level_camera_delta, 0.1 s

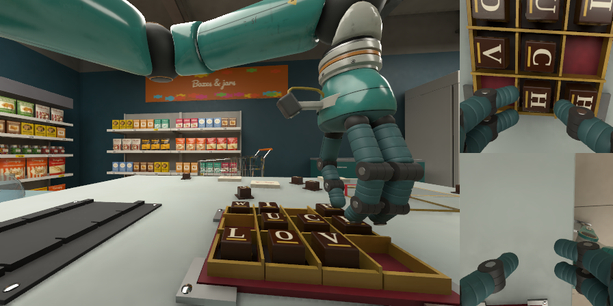R 340 -25 88, 0 100 1, -10 1 -100, 32, tips 0 -25 145, 12 24 146, -12 24 146. L 143 58 182, 0 100 -2, 9 2 100, 30, tips 0 24 145, 12 -23 147, -12 -23 146. Base. Head 20 0. Camera 109, 0 0 100, 100 0 0

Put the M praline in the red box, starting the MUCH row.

R500500500500500500501t500500500i500499500m500499500 L500472500500500500501t500500500i500500500m500500500 B500500500
